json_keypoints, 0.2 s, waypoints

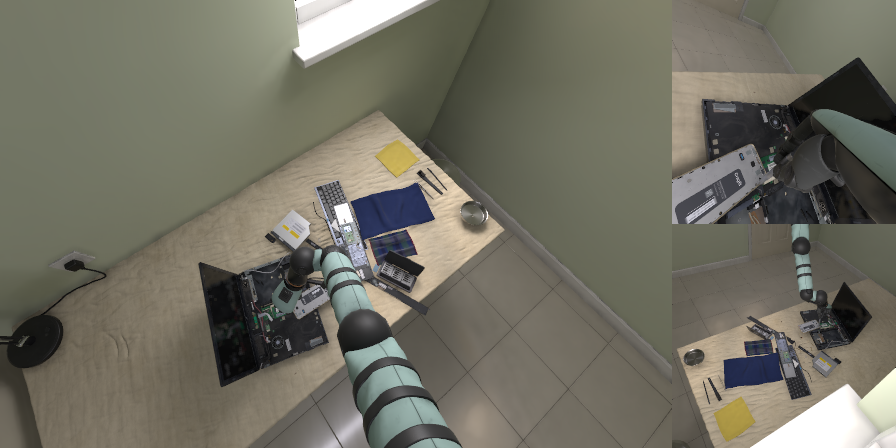R 408 25 872, 14 -1 -99, -41 91 -7, 0, tips 15 39 124, 21 54 126, 5 50 124, -12 43 55, -28 40 51. Base. Camera 246 -34 1777, 30 -22 -93, -59 -81 0
{"arm": {"points": [390.6, 26.0, 991.0, 412.1, 15.5, 872.9, 403.9, 33.7, 871.5], "thumb": [14.9, 38.9, 124.0], "index": [21.0, 53.8, 125.8], "middle": [5.0, 50.5, 124.0], "ring": [-11.8, 42.9, 55.3], "little": [-27.7, 39.9, 50.8]}, "base": [0.0, 0.0, 0.000]}

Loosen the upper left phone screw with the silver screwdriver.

{"arm": {"points": [393.1, 24.9, 992.5, 414.3, 14.4, 874.4, 406.2, 32.6, 873.0], "thumb": [15.1, 54.3, 118.4], "index": [20.0, 40.4, 120.3], "middle": [5.0, 46.4, 121.9], "ring": [-11.6, 42.1, 55.8], "little": [-27.5, 39.9, 50.7]}, "base": [0.0, -0.2, 0.000]}
